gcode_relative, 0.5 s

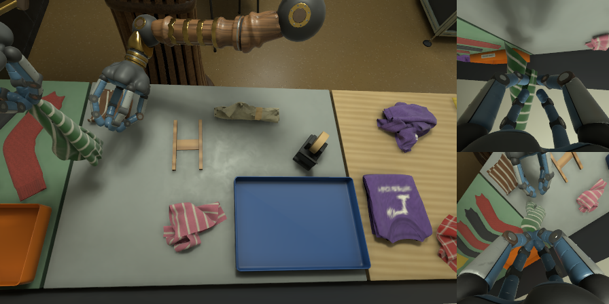R 615 -99 379, 0 1 -100, 100 8 0, 0, tips 0 -9 179, 11 -1 178, 2 10 177, -8 2 179. L 554 -23 167, 85 -36 -39, 2 76 -65, 29, tips 0 24 179, 24 0 178, 0 -25 179, -24 0 178. Base. Camera 890 266 800, -37 7 -93, 1 100 7

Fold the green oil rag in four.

T1 G91 G1 X0.0 Y-0.3 Z0.0
T2 G91 G1 X13.4 Y-13.1 Z-4.8 A-0.3 B-0.7 C6.2 S29.3
